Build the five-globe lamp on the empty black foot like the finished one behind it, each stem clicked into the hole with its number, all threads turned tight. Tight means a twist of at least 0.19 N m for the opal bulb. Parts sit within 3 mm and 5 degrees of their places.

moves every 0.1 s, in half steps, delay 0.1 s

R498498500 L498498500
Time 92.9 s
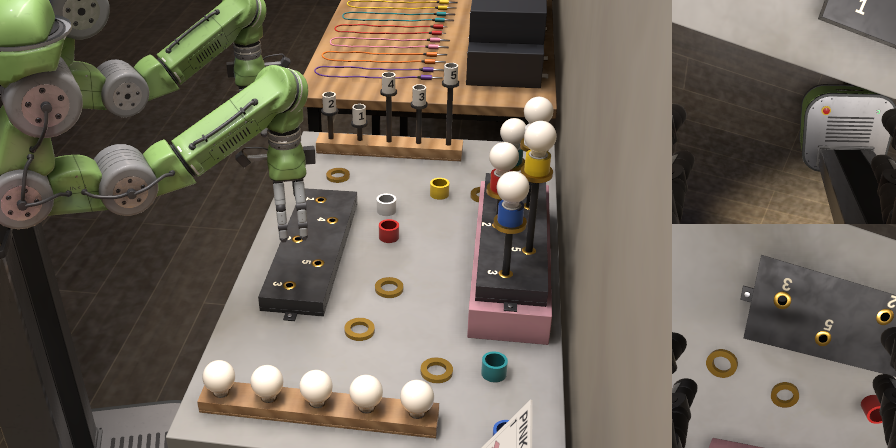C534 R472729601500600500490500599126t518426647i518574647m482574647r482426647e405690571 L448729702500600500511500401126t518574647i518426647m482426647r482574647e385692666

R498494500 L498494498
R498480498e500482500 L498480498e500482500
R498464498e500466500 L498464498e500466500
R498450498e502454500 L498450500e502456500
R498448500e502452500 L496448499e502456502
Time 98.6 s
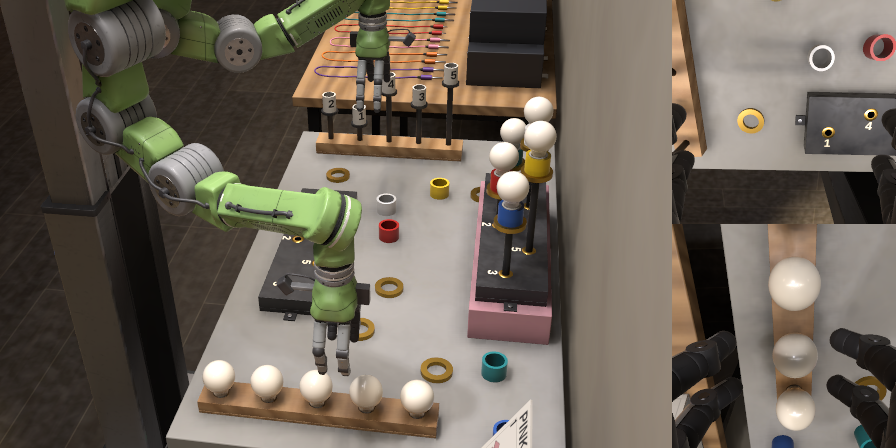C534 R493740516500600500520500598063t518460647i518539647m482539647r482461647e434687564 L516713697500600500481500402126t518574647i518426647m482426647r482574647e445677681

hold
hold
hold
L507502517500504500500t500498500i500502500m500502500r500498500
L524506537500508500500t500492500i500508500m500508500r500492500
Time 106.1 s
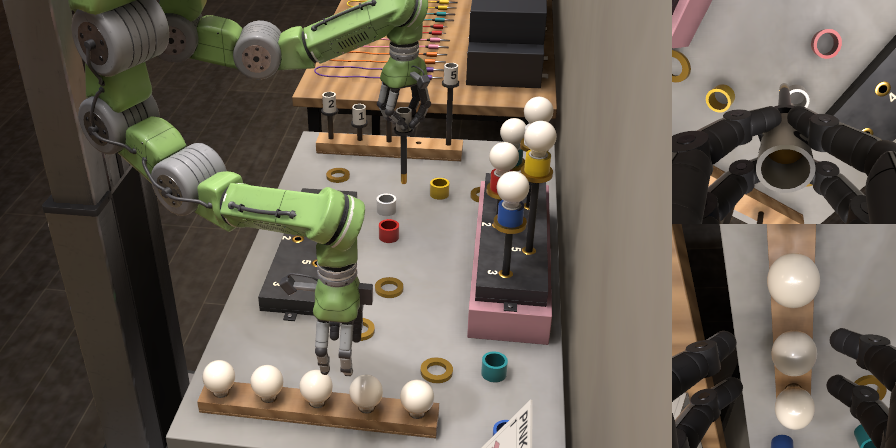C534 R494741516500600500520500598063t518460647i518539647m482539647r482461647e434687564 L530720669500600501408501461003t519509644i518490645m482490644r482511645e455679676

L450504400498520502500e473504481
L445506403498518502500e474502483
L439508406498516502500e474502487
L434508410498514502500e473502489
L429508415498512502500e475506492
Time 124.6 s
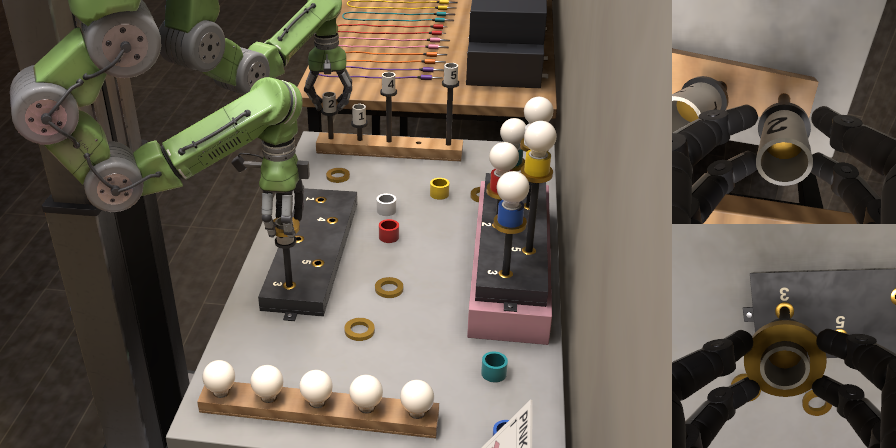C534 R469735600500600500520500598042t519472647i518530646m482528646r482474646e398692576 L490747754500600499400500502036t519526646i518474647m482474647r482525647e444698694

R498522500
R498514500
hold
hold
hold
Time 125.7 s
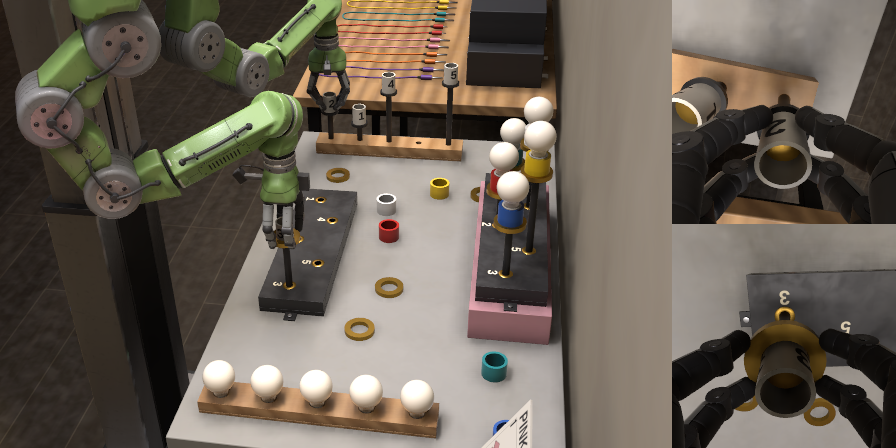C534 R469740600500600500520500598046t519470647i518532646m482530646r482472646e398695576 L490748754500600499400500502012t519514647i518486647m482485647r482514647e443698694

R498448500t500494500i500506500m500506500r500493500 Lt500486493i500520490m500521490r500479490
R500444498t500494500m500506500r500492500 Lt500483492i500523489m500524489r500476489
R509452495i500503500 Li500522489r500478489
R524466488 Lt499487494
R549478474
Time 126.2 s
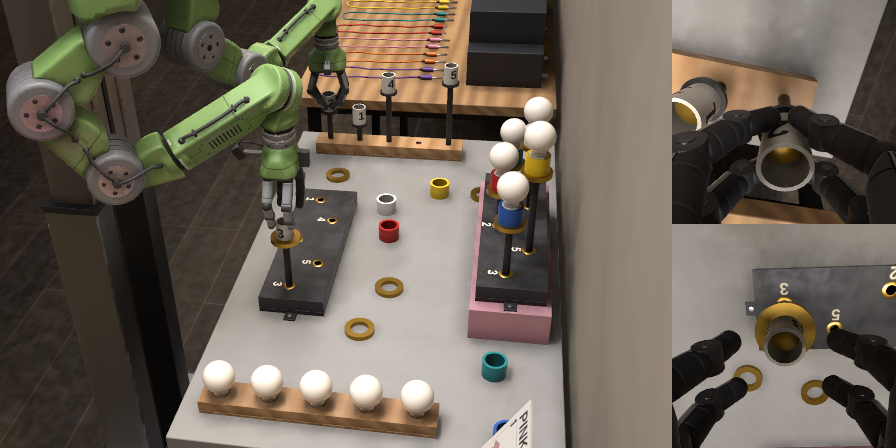C534 R470727600500600500520500598057t519464647i518537646m482536646r482464646e400689577 L490748754500600500400500502004t520510644i518490644m482491644r482511645e443698694

R572490458
R581504441
R579518428 L500496498
R570530421 L498478498e502498502
R561536415m500501500 L498460498e503490505
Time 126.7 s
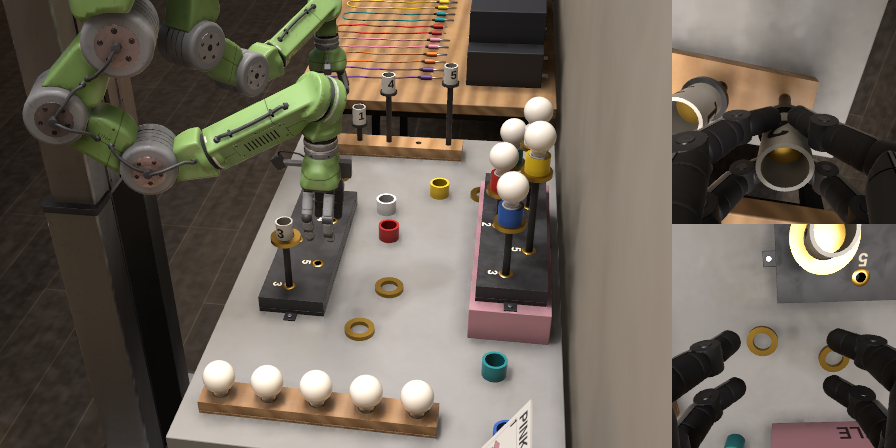C534 R490728586499600500520500598057t519464647i518537646m482536646r482464646e415687581 L490747754500600499400500502004t520509644i518490644m482491644r482511645e443698694

R554542412 L498452498e505482507
R548546411 L499452496e505480505
R542548408 L509464481
R538548407 L524478466
R534546408 L540486442
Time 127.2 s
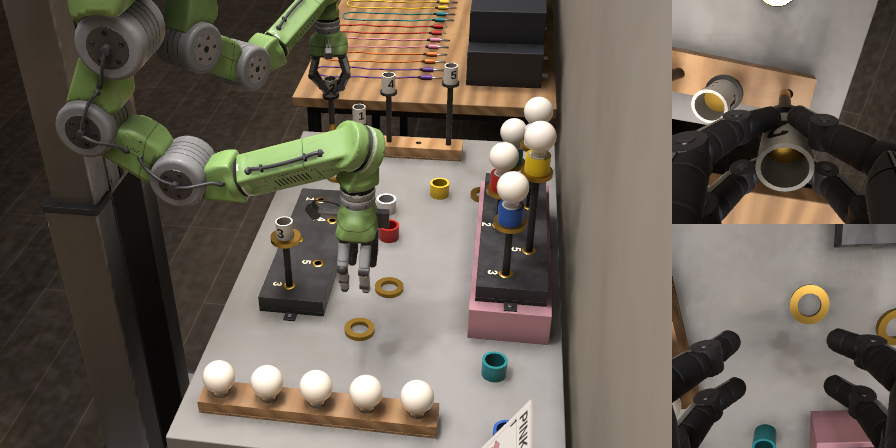C534 R504740562499600501520500598058t519463647i518537646m482537646r482464646e429691578 L492736752500600500400500502004t520509644i518490644m482491645r482511645e444694695

R527540415 L550486423
R518530432 L554488412
R510520451 L552490407
R502510474 L551494405
L549494405
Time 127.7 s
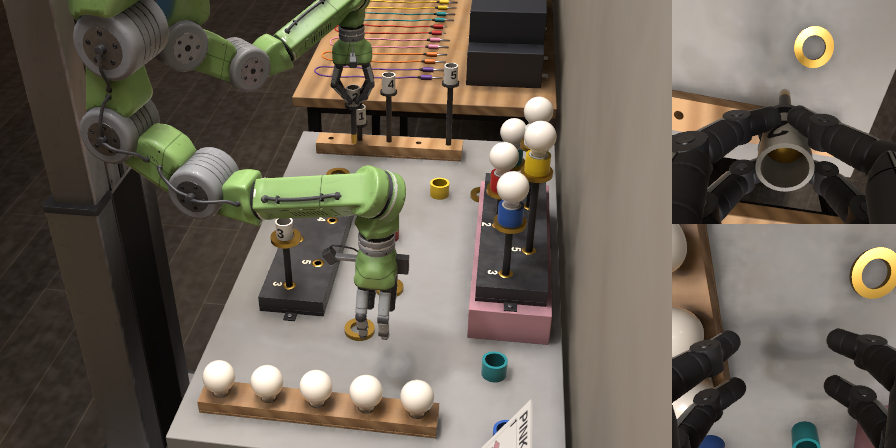C534 R510748544499600500520500598058t519463647i518537646m482537646r482464646e438693571 L506733730500600500400500502004t520509644i518490644m482491645r482511645e445691688

Re500500500 L545494404e507498483
L543496404
L541496402
L538494399
L532494396
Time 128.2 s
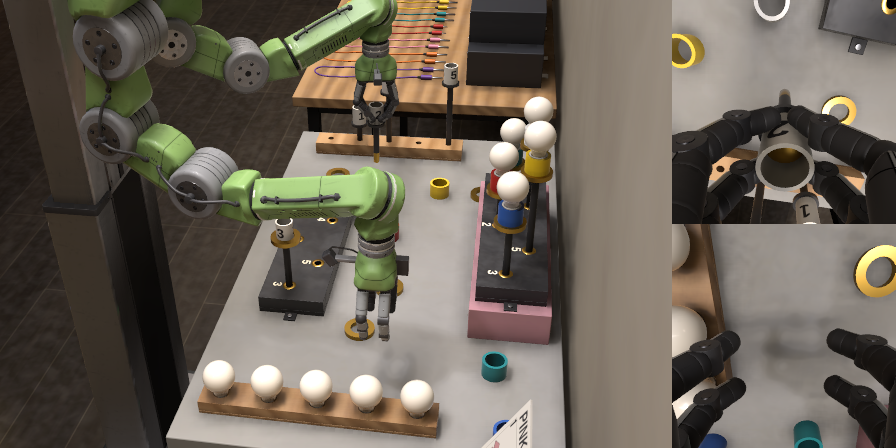C534 R510748544500600500520500598058t519463647i518537646m482537646r482464646e438693571 L518733703500600500400500502004t520509644i518490644m482491645r482511645e446689683

L528494395
L524496397
L518496396
Re502498500 L512494395e516496480
L504494393e514496478
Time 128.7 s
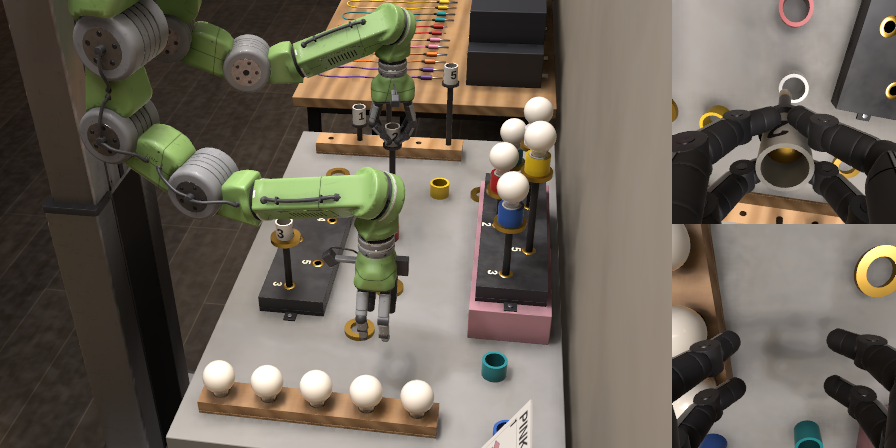C534 R510748543500600500520500598058t519463647i518537646m482537646r482464646e438693571 L525731675500600500400500502004t520509644i518490644m482491644r482511645e450686678

L496496394e510492477
L486496394e504492476
L473496398e496496477
L460496404
L442496413
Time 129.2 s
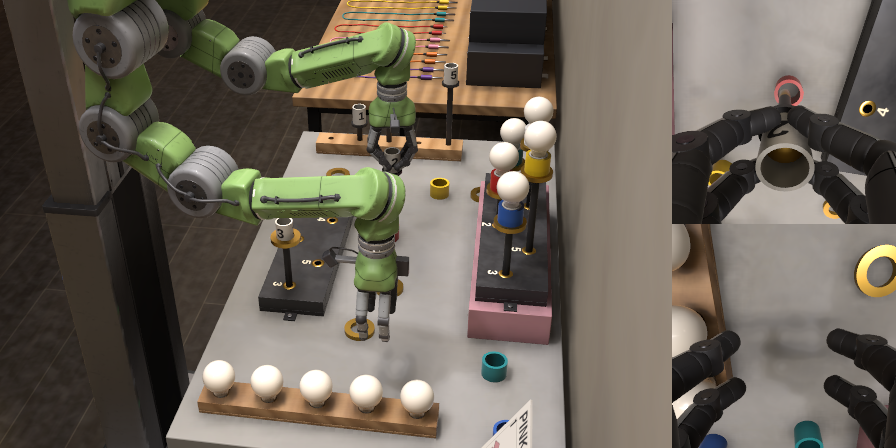C534 R510748543500600500520500598058t519463647i518537646m482537646r482464646e438693571 L522731646500600500400500502004t520509644i518490644m482491644r482511645e451685672

L426496424
L412496446
L400498467e444506521
Re502502498 L395502488e437514534
L393506508e433510547
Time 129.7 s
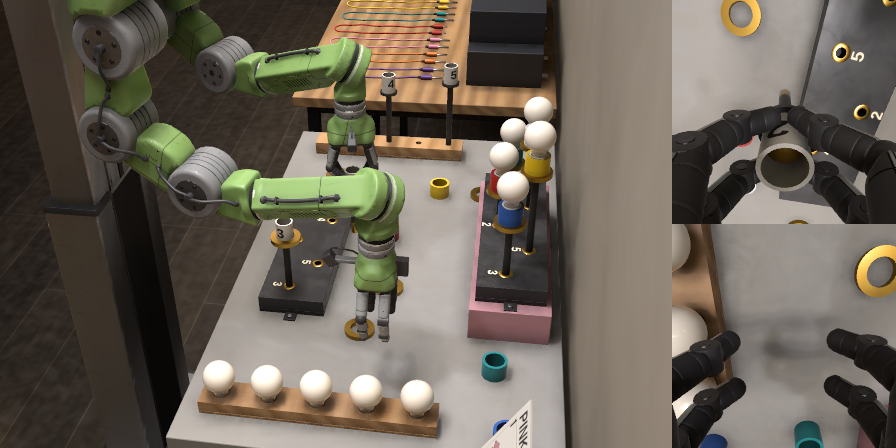C534 R510748543500600500520500598058t519463647i518537646m482537646r482464646e438693571 L499730630501600500400501502004t520509644i518490644m482491644r482511645e439684673

L396508527
L404512540
L421518545
L438524542
L463526528
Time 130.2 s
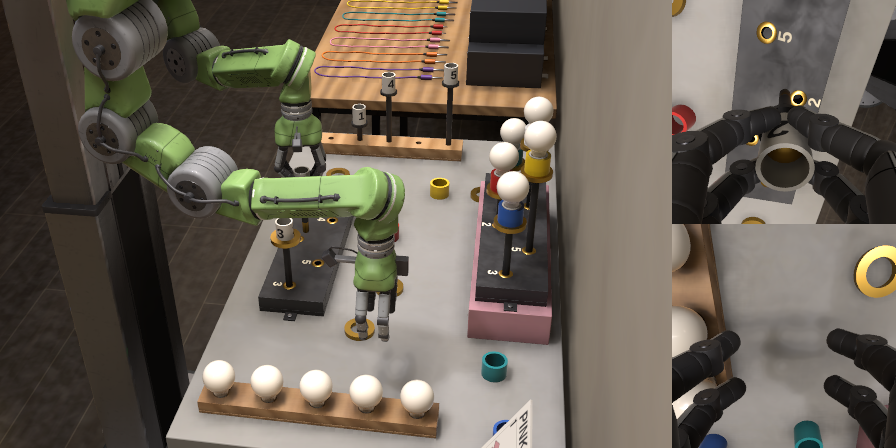C534 R510748543500600500520500598058t519463647i518537646m482537646r482464646e438693571 L475734638501600499400501502003t520509644i518490644m482491644r482511645e420685688

L484526513
L495518505
hold
hold
hold
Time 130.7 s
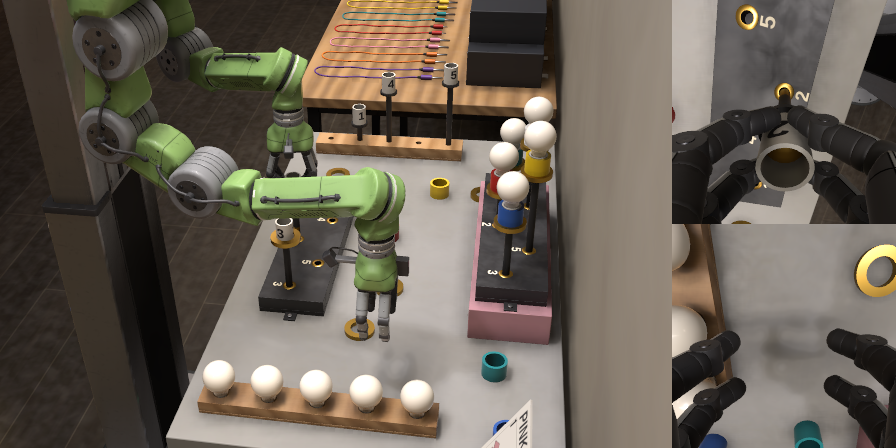C534 R510748543500600500520500598058t519463647i518537646m482537646r482464646e438693571 L472739641500600500400500502003t520509644i518490644m482491644r482511645e415686693

hold
hold
R500498502
hold
R498498502
R498498502
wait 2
L498502502e500508498
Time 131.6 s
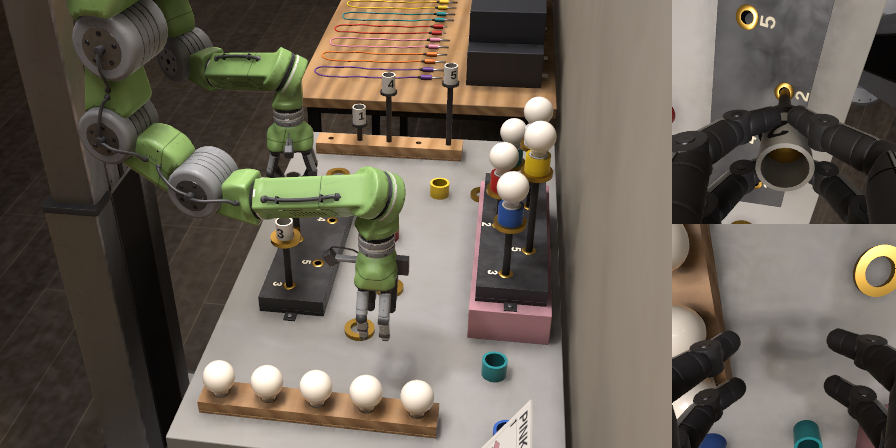C534 R510748544500600500520500598058t519463647i518537646m482537646r482464646e438693571 L472738641500600500400500502003t520509644i518490644m482491644r482511645e415686693

Re500502500 L500506502e500514498
L500506502
L498506502
L498506502
hold
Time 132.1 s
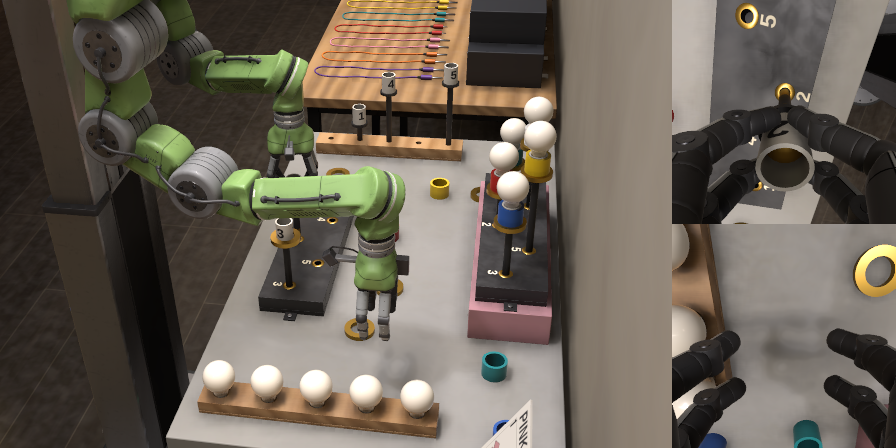C534 R510748544500600500520500598058t519463647i518537646m482537646r482464646e438693571 L472740641500600500400500502003t519509644i518490644m482491644r482511645e415688693

L498502500
L498504500
L498506502
L498508502
L498508502
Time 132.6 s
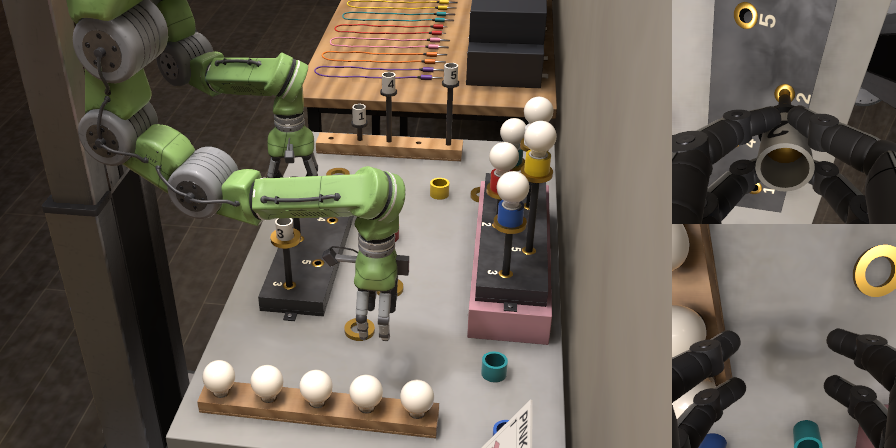C534 R510748544500600500520500598058t519463647i518537646m482537646r482464646e438693571 L472742641500600500400500502003t520509644i518490644m482491644r482511645e415689693

L498508502
hold
hold
hold
Re498488500 L498510500
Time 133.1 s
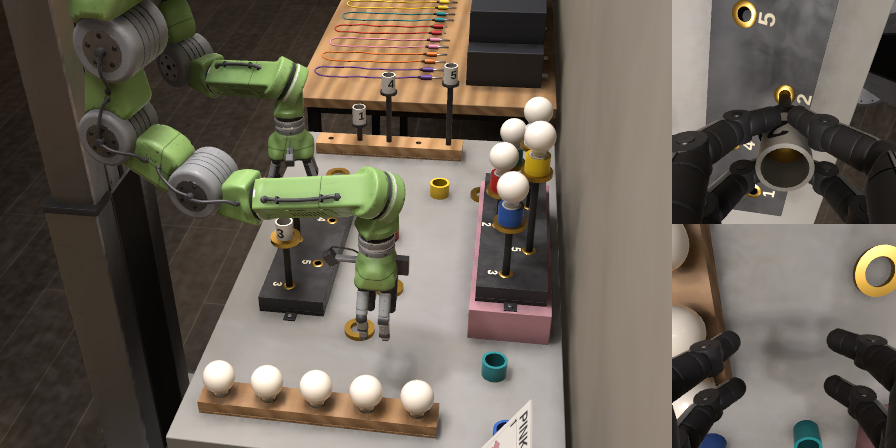C534 R510748544500600500520500598058t519463647i518537646m482537646r482464646e438693571 L472743641500600500400500502003t519509644i518490644m482491645r482511645e415689693

L498520500
L498526502
L498528502
L498526502
L495534503
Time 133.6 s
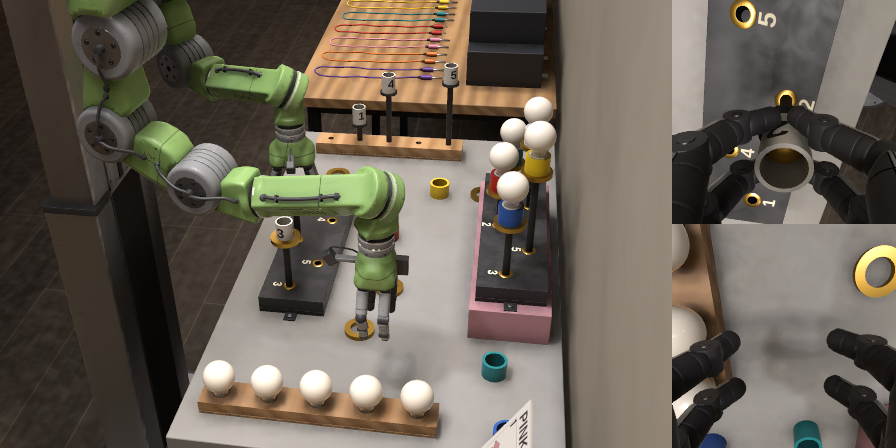C534 R510748544500600500520500598058t519463647i518537646m482537646r482464646e438691571 L472747640501600499400501502003t520509644i518490644m482491644r482511645e415690693

L495536503
L495534503
L495524503
L495512503
L495504503
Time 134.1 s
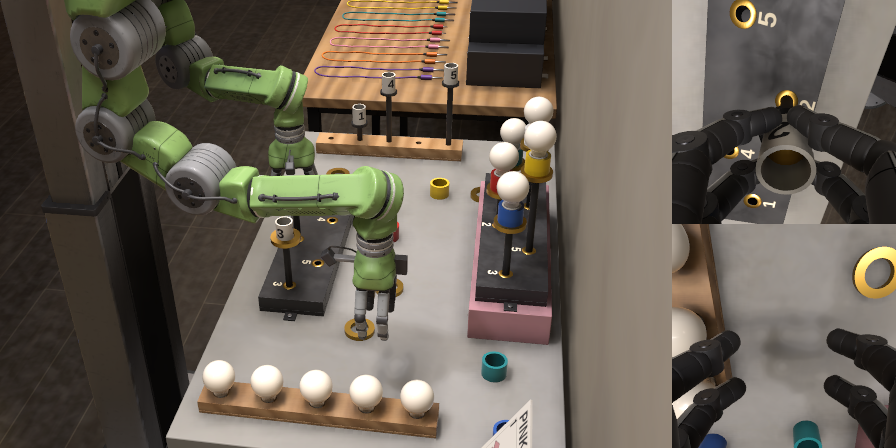C534 R510748544500600500520500598058t519463647i518537646m482537646r482464646e438692571 L472748641501600499400501502003t520509644i518491644m482492644r482511644e415691693

L497496504
L497494504
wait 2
Lt499490495i500517492m500516492r500481491
Lt499501499i500505497m500504497r500494497
Re500498500 L498496502t499512502i500490502m500489502r500509501e502510498
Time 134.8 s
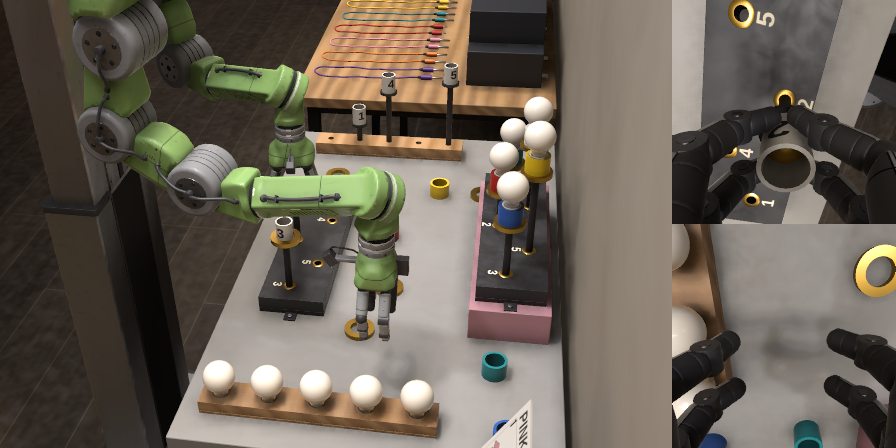C534 R510748544500600500520500598058t519463647i518537646m482537646r482464646e438692571 L472747641500600499400500502003t520509644i518490644m482491644r482511645e415690693

Lt499516502i500484502m500483502r500514502e502510498
Lt499516502i500483502m500482502r500516501
L498496502t499508501m500488501r500511501
Re500498500 L498482502t499502500i500496500m500496500r500504500e503504496
L500466500t500499500i500501500m500501500e505502495
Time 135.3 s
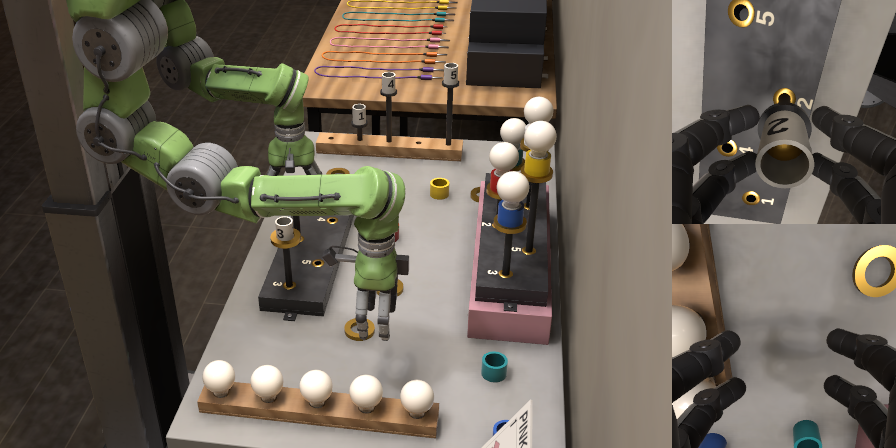C534 R510748544500600500520500598058t519463647i518537646m482537646r482464646e438691571 L472747641500600500400500502037t519527647i518474646m482474646r482526646e415691693

L500454500r500499500e507498493
L500448502e508494491
L505454507e506492491
Re500506500 L514462515
L531472534
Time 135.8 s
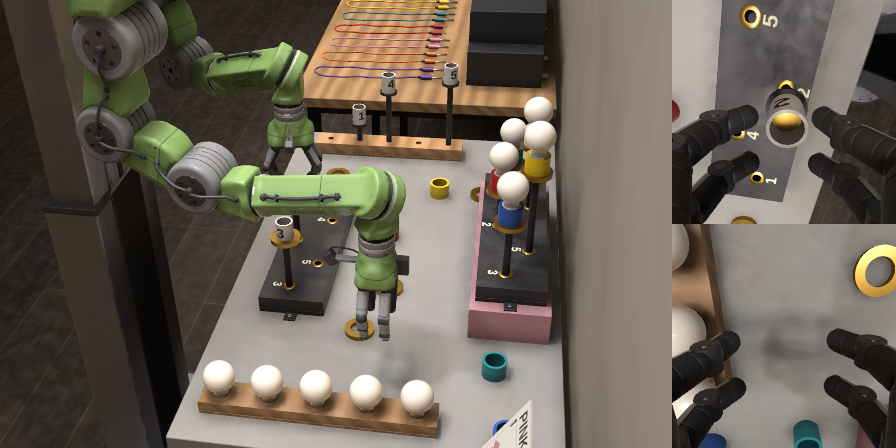C534 R510748544500600500520500598058t519463647i518537646m482537646r482464646e438690571 L473735641500600499400500502035t519526647i518475646m482475646r482526646e416691691

L544482550
L547494555
L544506550
L534512538
L524510524
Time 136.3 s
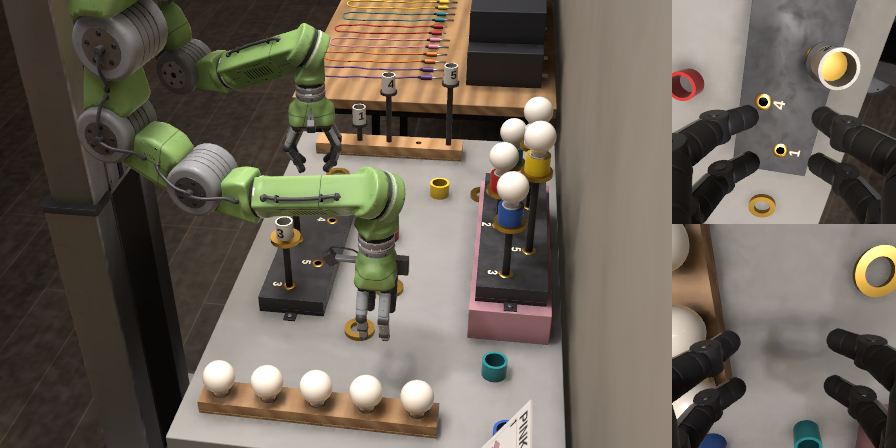C534 R510748544500600500520500598058t519463647i518537646m482537646r482464646e438691571 L484732653500600499400500502035t519526647i518475646m482475646r482526646e416690685

L512506512
L501502504
hold
hold
B501500500
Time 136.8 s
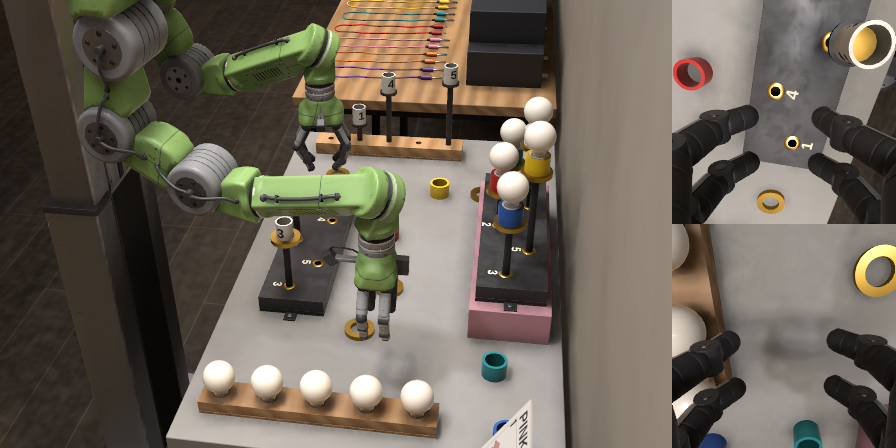C534 R510748544500600500520500598058t519463647i518537646m482537646r482464646e438691571 L487733656500600500400500502035t519526647i518475646m482475646r482526646e418692683

B507498500
B518496500
B530493501
B540490501
B546488500
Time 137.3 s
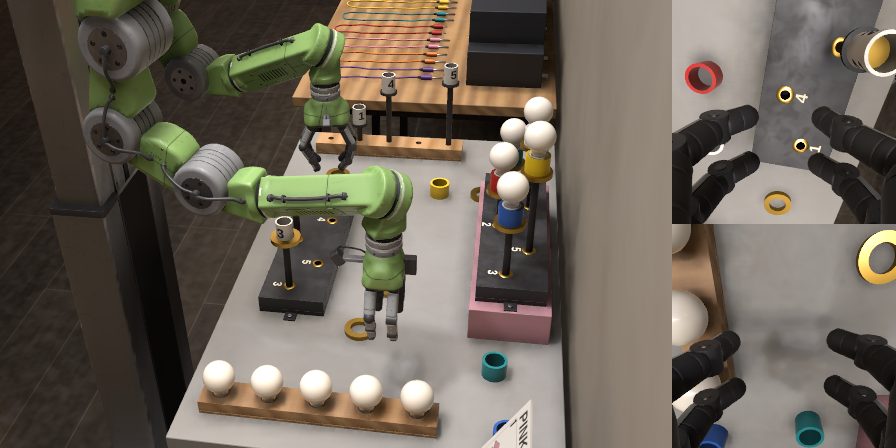C534 R513747542501600500520500598058t519463647i518537646m482537646r482464646e445691568 L490733655501600499400501502035t519526647i518475646m482475646r482526646e424692680

B550488500
B549488501
B544489501
B536491500
B526494500
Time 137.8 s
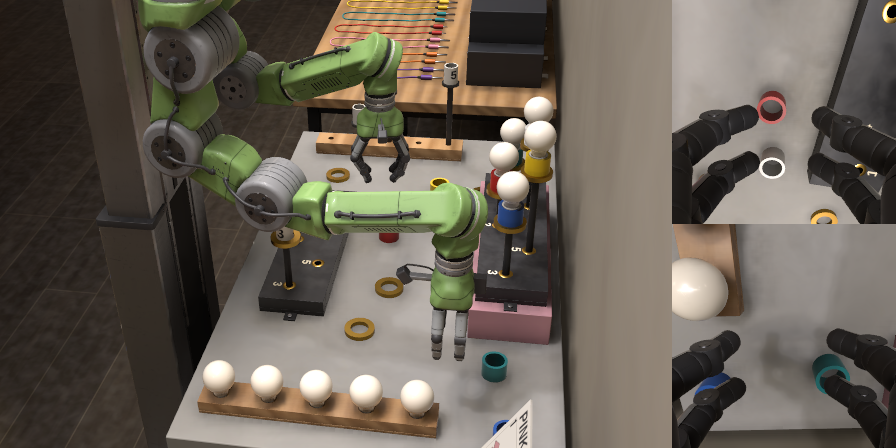C534 R542749529499600500519500598058t519463647i518537646m482537646r482464646e469691557 L518734642500600500400500502035t519526647i518475646m482475646r482526646e448692669

B514497500
hold
hold
hold
hold
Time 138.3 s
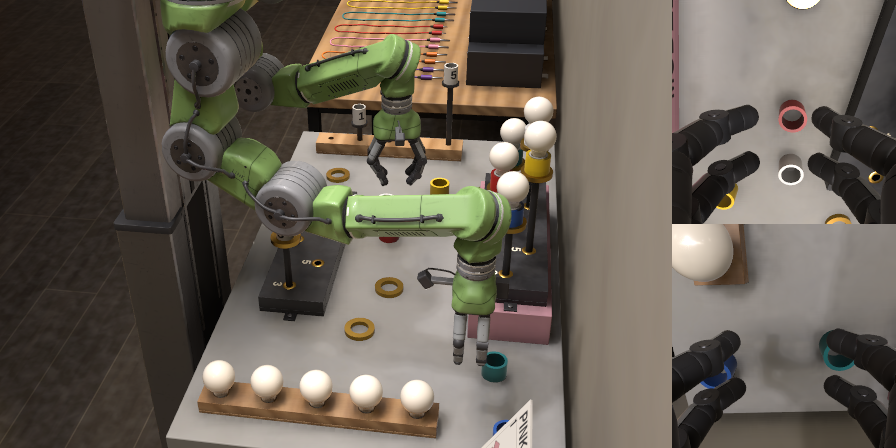C534 R547748527500600500519500598058t519463647i518537646m482537646r482464646e475692554 L524733639500600500400500502035t519526647i518475646m482475646r482526646e454692666

hold
hold
hold
hold
hold
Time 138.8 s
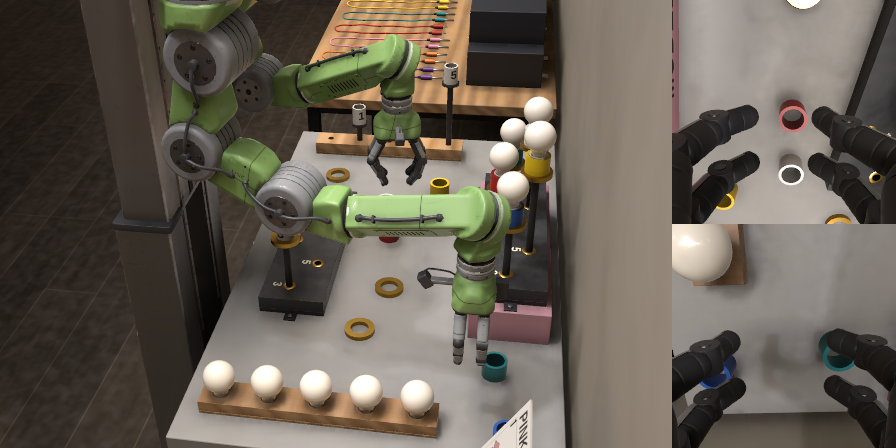C534 R548748527500600500519500598058t519463647i518537646m482537646r482464646e476691554 L525733639500600500400500502035t519526647i518475646m482475646r482526646e455692666

R503502480t500503500i500497500m500497500r500502500e512486492
R513508458i500496500m500496500r500504500
R523516437t500509498i500487498m500487498r500513498
R529526426t500502500i500498500m500498500r500502500
R532534422
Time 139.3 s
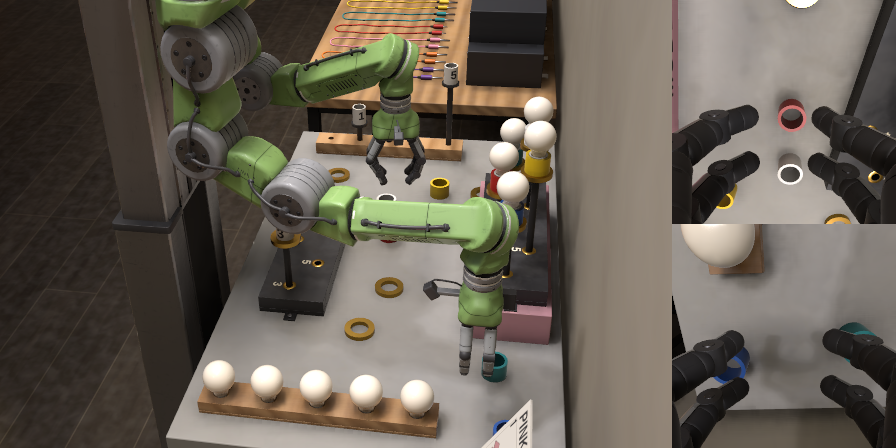C534 R550750519500600500519500598049t519467646i518532646m482532646r482468646e481689550 L524733640500600500400500502035t519526647i518475646m482475646r482526646e455691666

R530542430
R526548446
R521550463
R513542482
R505532493
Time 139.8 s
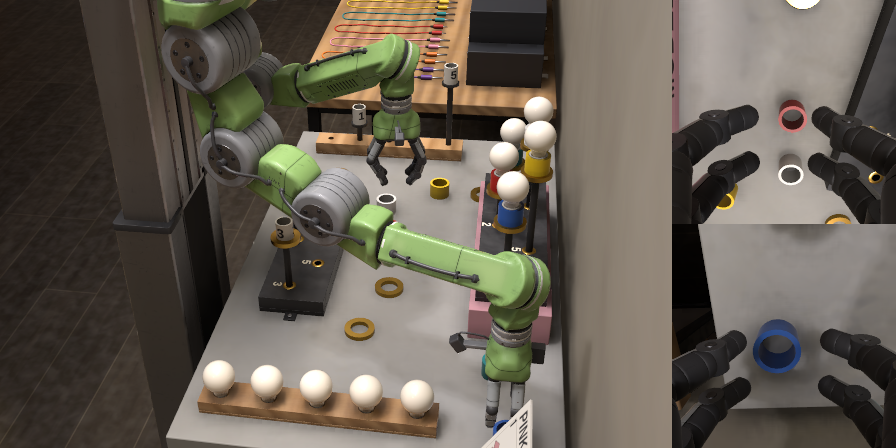C534 R559762502499600501519500598049t519468647i518533646m482533646r482467646e493687539 L524733639500600500400500502035t519526647i518475646m482475646r482526646e455691666

R500516498
hold
hold
hold
R500510502
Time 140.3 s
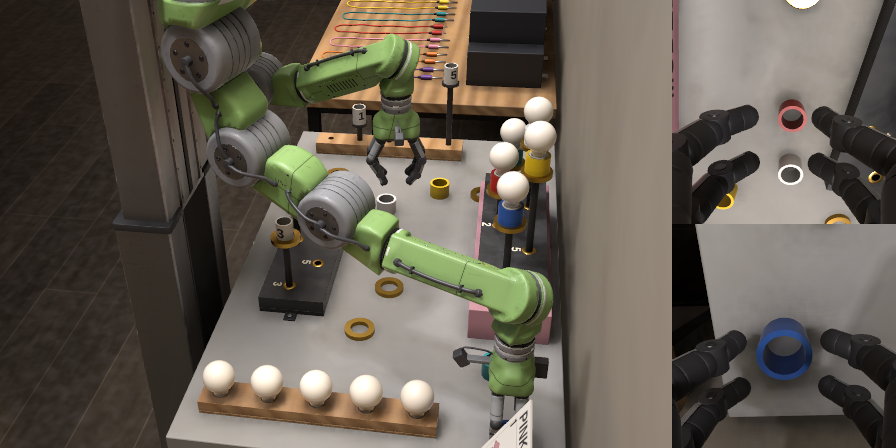C534 R560767501500600500519500598049t519468647i518533646m482533646r482467646e494688538 L524733639500600500400500502035t519526647i518475646m482475646r482526646e455691666

R502520500
R502526500
R500526502
R498522502
R498512502
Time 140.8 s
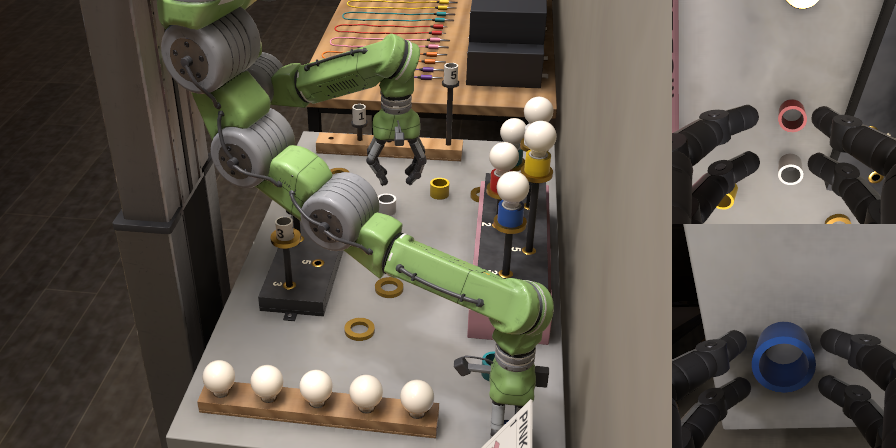C534 R560772501500600500519500598049t519468647i518533646m482533646r482467646e496688538 L524733639500600500400500502035t519526647i518475646m482475646r482526646e455691666

hold
R498500502
hold
hold
Rt500506500i500495500m500495500r500505500
Rt500511500i500489500m500489500r500511500
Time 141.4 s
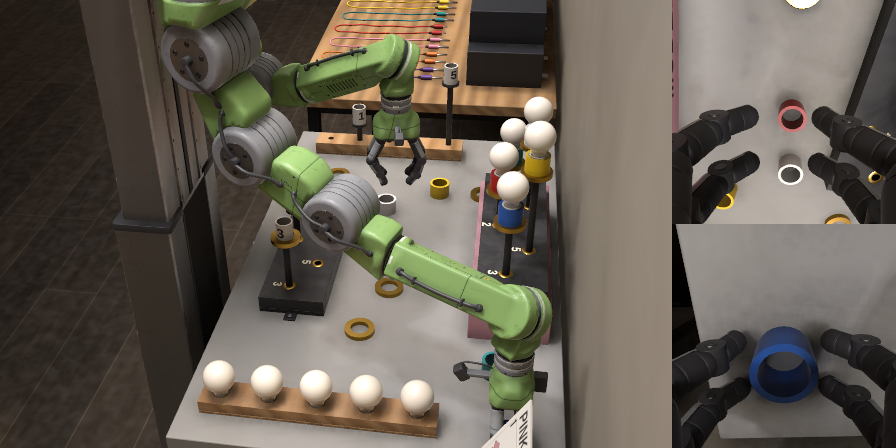C534 R560774501500600500519500598049t519468647i518533646m482533646r482467646e496689537 L524733639500600500400500502035t519526647i518475646m482475646r482526646e455691666

Rt500512500i500489500m500488500r500511500
Ri500489500m500489500r500511500
Rt500505500i500496500m500496500r500504500
Rt500501500i500500501m500499500r500499500
Rt500506498i500494498m500493498r500506498
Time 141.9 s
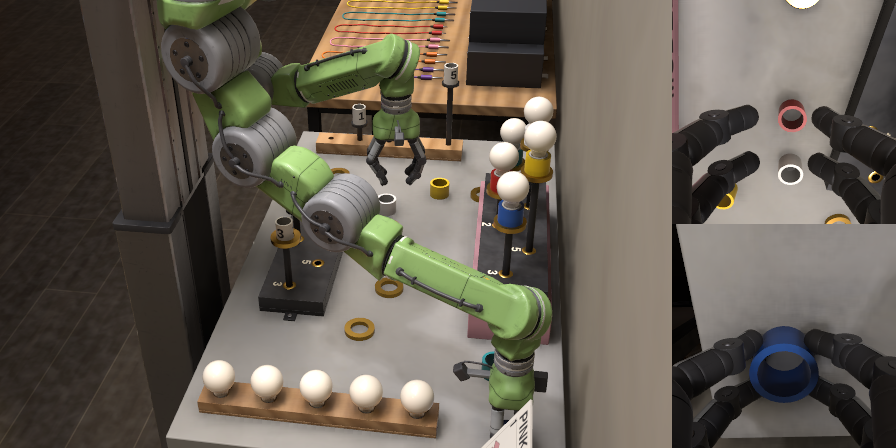C534 R560774501500600500519500598027t519479647i518522647m482523647r482478647e496689537 L524733639500600500400500502035t519526647i518475646m482475646r482526646e455691666

Rt500510496i500487495m500486495r500513496
Rt500513495i500483493m500482493r500517494
Rm500483494
Ri500485495r500515495
Rt499511496
hold
R500496502
R498484502
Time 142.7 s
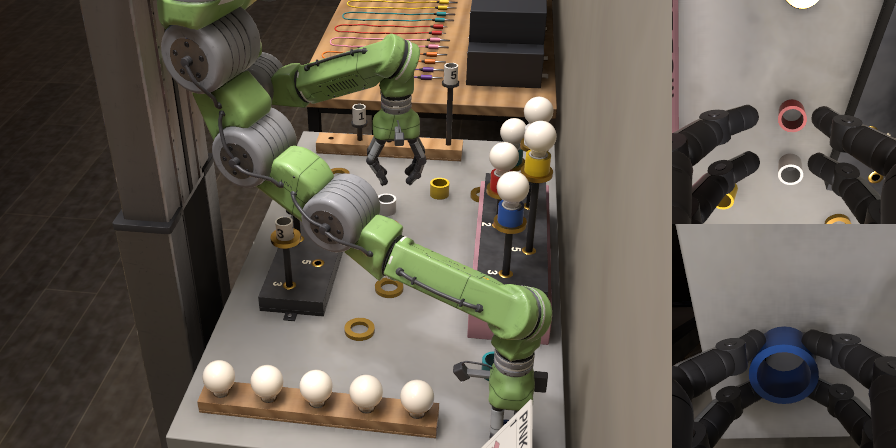C534 R560774501500600500519500598023t519481646i518520646m482521646r482480646e496689537 L524733639500600500400500502035t519526647i518475646m482475646r482526646e455691666

R497468506
R489460518
R478454533
R467450549
R459446562
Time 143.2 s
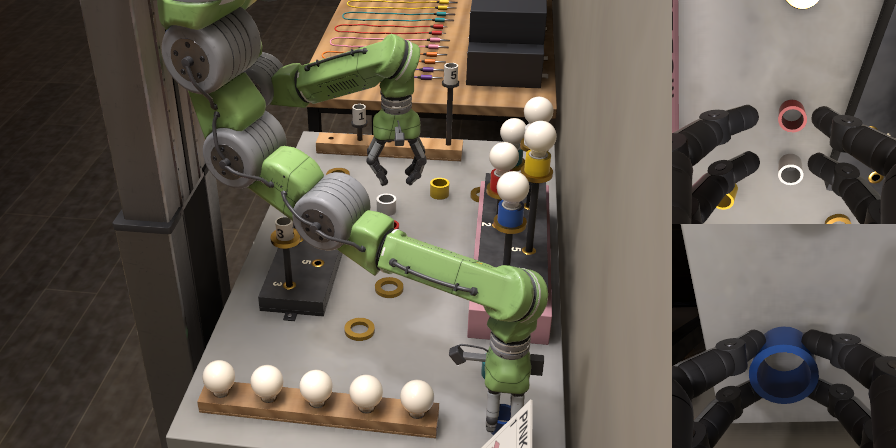C534 R558766504500600500519500598023t519481646i518520646m482521646r482480646e491690541 L524733639500600500400500502035t519526647i518475646m482475646r482526646e455691666

R451448571
R449452572
R452458567
R457462560
R468470545
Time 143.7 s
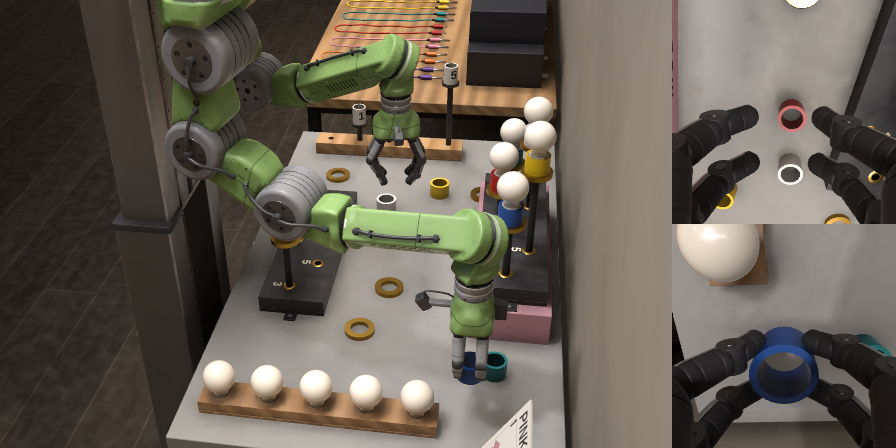C534 R546753522501600499519501598023t519481646i518520646m482521646r482480646e475693553 L524733640500600500400500502035t519526647i518475646m482475646r482526646e455691666

R477478530
R487488516
hold
hold
hold
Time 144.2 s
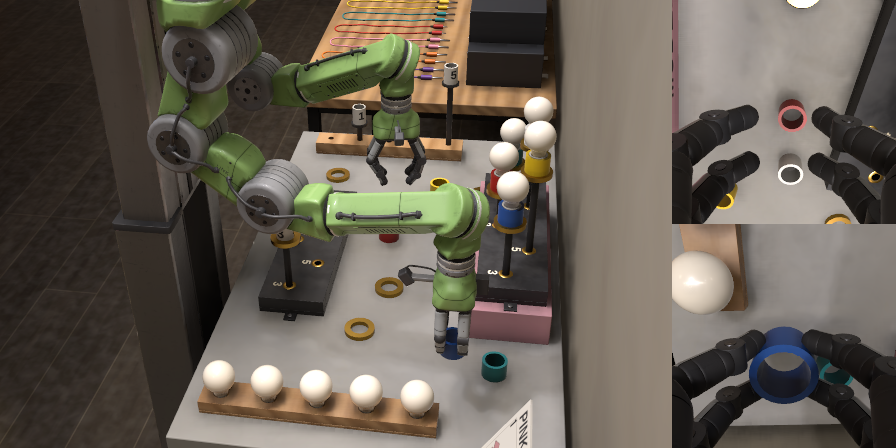C534 R541748529500600500519500598023t519481646i518520646m482521646r482480646e469692557 L524733639500600500400500502035t519526647i518475646m482475646r482526646e455691666

hold
hold
B497501500
B490506500
B478512500
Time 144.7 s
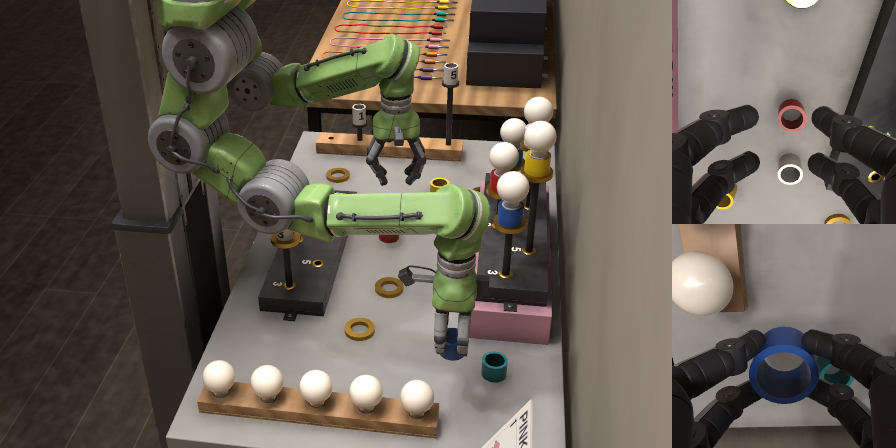C534 R540749529500600500519500598023t519481646i518520646m482521646r482480646e469692557 L524733640500600500400500502035t519526647i518475646m482475646r482526646e454691666

B467518500
B458523500
B451527500
B446530500
L502500500 B444531500
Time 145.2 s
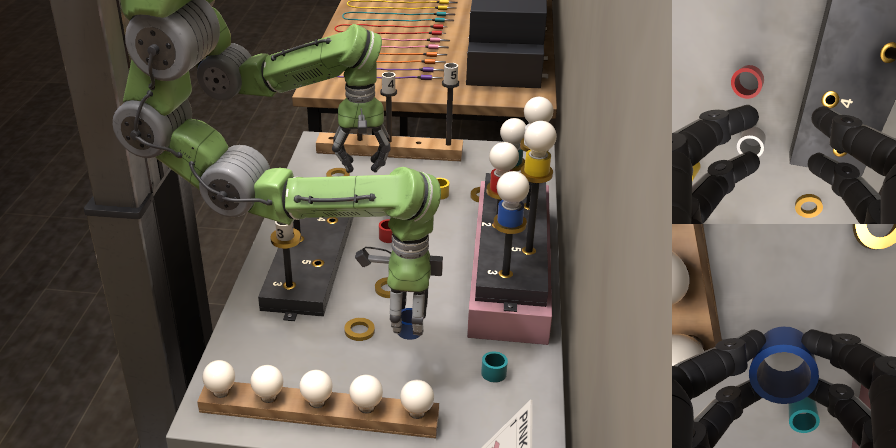C534 R521748545500600500519500598023t519481646i518520646m482521646r482480646e452692571 L504733656500600500400500502035t519526647i518475646m482475646r482526646e437691680

B446530500
B450527500
B456524500
B463521500
B472515500
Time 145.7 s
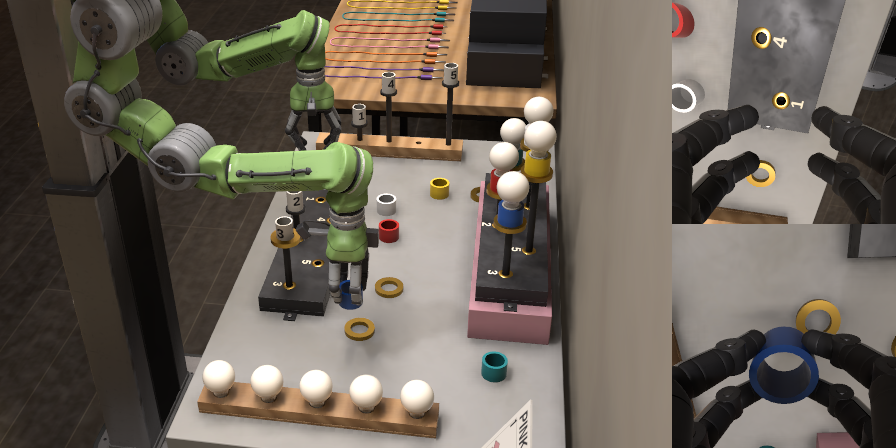C534 R497748565500600500519500598023t519481646i518520646m482521646r482480646e427692591 L481733676500600499400500502035t519526647i518475646m482475646r482526646e413691700

B483509500
hold
hold
hold
hold
